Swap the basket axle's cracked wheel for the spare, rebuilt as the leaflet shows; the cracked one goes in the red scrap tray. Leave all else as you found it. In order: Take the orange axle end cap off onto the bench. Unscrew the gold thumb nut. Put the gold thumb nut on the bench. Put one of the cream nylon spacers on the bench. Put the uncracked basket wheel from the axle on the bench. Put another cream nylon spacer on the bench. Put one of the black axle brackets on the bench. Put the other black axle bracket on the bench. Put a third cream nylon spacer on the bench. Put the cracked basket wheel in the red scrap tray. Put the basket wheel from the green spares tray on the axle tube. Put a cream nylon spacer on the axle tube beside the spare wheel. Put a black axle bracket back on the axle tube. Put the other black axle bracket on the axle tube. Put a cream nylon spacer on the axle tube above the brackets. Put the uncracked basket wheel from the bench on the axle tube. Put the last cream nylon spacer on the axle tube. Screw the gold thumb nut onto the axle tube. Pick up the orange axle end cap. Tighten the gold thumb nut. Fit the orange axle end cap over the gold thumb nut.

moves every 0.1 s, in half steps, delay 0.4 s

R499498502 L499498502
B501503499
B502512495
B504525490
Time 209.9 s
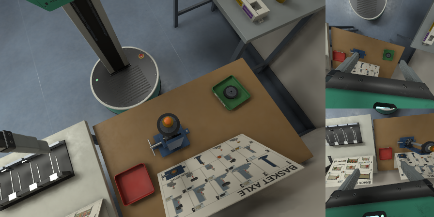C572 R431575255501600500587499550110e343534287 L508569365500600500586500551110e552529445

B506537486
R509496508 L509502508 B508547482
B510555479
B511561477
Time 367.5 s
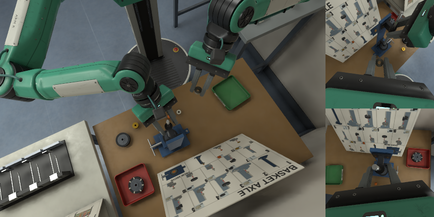C572 R495636282535584459424500435039e385611313 L515618303476584451410500544020e601593379

R416524561502486501500 L443506446
R418550532502484501540 L466506464498498499500
R427570497500482500500 L486504486
R435582474500482500500
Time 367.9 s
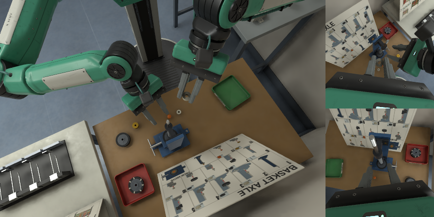C572 R484635294537584460427500431039e370611318 L502609290476584452410500544020e586587366

R438586465501482503500 L503500503
R439588463501482503500e448500543
R438586465500482500500
R436584464500484500500
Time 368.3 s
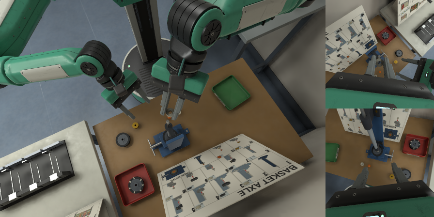C572 R468647297542584465436500423079e351613330 L496610283477584451410500543020e580587363

R436584464500484500500
R444588467500484500500
R451592472500484500500
R462588480500490500500
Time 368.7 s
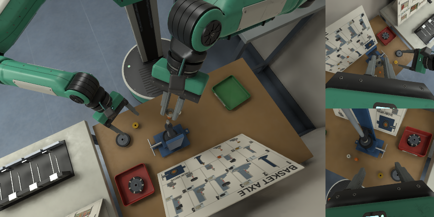C572 R454666289546584471447500415079e341613339 L496610283477584451410500543020e580587363

R478576490500494500500
R492550497
R500520500
hold
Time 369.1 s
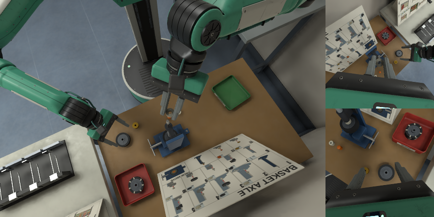C572 R443686281549584477456500410079e339617343 L496610283477584451410500543020e581587363

L501498503
hold
hold
hold
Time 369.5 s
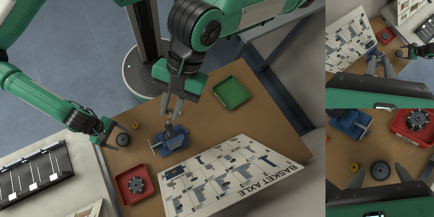C572 R441695280550584477458500409079e340619343 L496610283477584451410500543020e581587363

R503496503 L502498505
hold
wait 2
R501508503 L498500495
R503518503e509504493 L495502485
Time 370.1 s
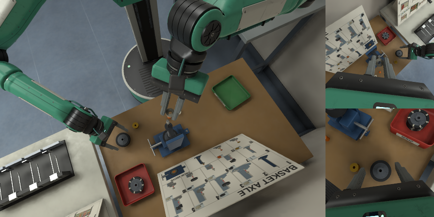C572 R441695280550584477458500409079e340619343 L496610283477584451410500543020e581587363

R503526503 L492504480
R502528501 L492504482
R501528503 L494506492499498502500
R503522503 L498506499
R501512503 L503508503
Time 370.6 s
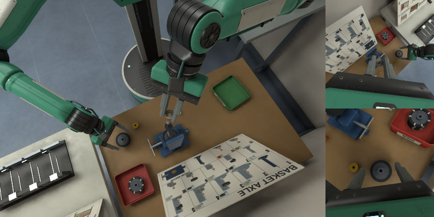C572 R442698280550584477458500409079e341620342 L495611281477584451410500543020e578588361

R501504503499500502475 L503508503
L501508503
L501508504
R499496502 L501506503
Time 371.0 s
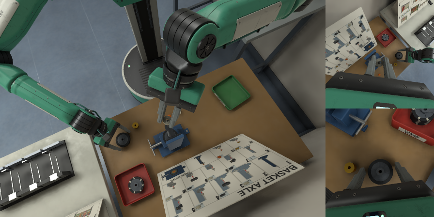C572 R442703280550584477458500409079e342622342 L494613279477584451409500542020e577588361

hold
hold
R501498503
hold
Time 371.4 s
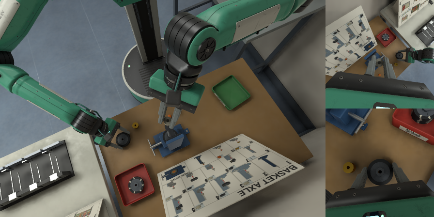C572 R442704280549584477458500409065e342622341 L494615279477584451409500542020e578590361

hold
R501472503 L501522503
R501442503 L501546503
R506414500500502500500 L501562503
R513396500 L501560503
R518388502500504500500 L502548501
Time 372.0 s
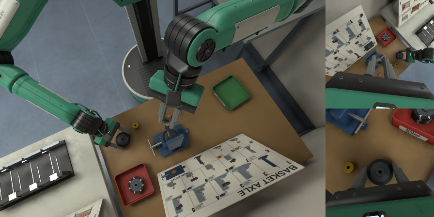C572 R442702281549584477458500409065e342622342 L494617279477584451409500542020e578591361

R525388501500508500500 L501528503
R529390502500508500500e507470481
R530390500500508500500 L502502501500500500517
R530390500500508500500
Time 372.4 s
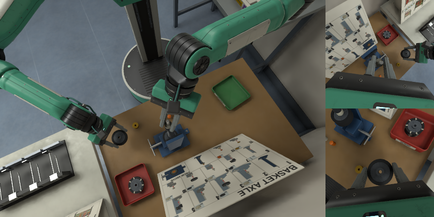C572 R443685280549584476457500410065e340617342 L494628279477584451409500542020e578596362

R532390501500508500500
R532390501498508499500
R531390503498508499500
R531390503500508500500
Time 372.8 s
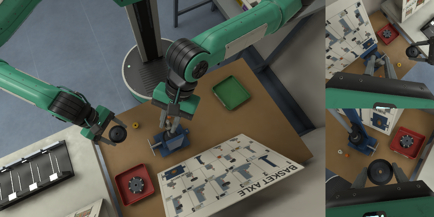C572 R450659280547584474451500413065e341609338 L494631279477584451409500542037e579598362

R533388501500508500500e534470463 L504498508
R533392501500508500500e537462462 L512496526500502500500
R537394505500508500500 L524496547
R553404513500510500500 L536494572
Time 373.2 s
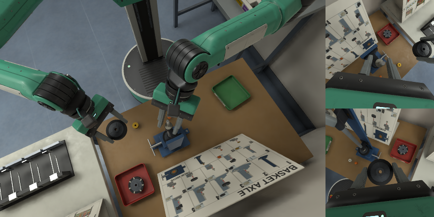C572 R456635280546584470446500416065e346604332 L494631279477584451409500542037e579598362

R572418519498510499500 L542496590500502500500
R590452528498508499500 L543512594
R597480533500506500500 L539536586500502500500
R585500529500506500500 L525568562502504501500
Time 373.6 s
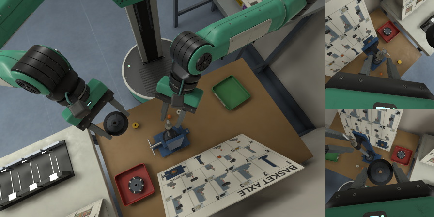C572 R464614281544584468441500420065e355596324 L498630288477584451410500543037e586599367

R564506523 L510590538502504501500e523548532
R533504514 L498602523500504500500e507552522
R511500506 L496604518500504500500e500552517
L495606515500504500500
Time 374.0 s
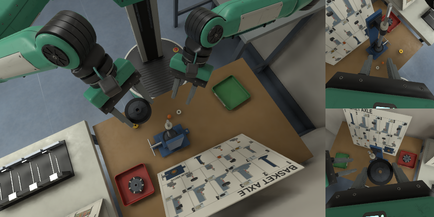C572 R483608287542584466436500423065e372593315 L506637305476584451410500544037e598604377

L497604514500504500500
L497604514
L497604514500502500500
L496604511500504500500e489552517
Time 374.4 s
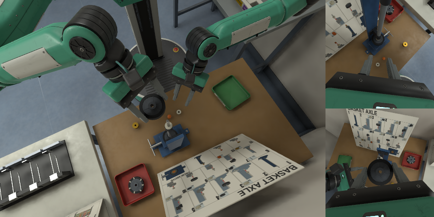C572 R487609289542584465436500423065e376593313 L505660308474584452412500547037e599616381

L497600509e488546515
L500582506e487538512
L501562504e488530509
L499532502
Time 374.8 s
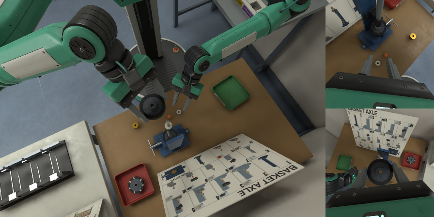C572 R487609289542584465436500423065e376593313 L504683311473584453413500549037e597628385

hold
hold
hold
hold
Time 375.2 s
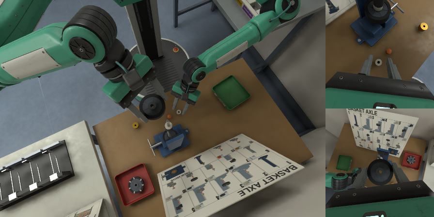C572 R487609289542584465436500423065e376593313 L504697312473584453413500550037e594634387

hold
R499498504
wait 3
R511500493 L502514501
R522502485 L502532501
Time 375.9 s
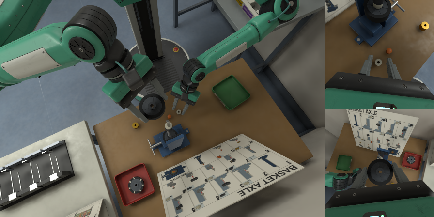C572 R487609289542584465436500423065e376593313 L504697312473584453413500550037e594634387

R532504477 L499540502
R535502474 L499536502
R532500475 L499522502
R526500480 L499506504498500499473
R517504489 L499498502
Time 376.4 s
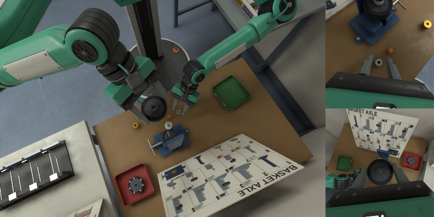C572 R490609286542584466436500423065e380594312 L504701311473584453413500550037e593637388

R505506498
R499508502
R499508504 L499498502
R499510504
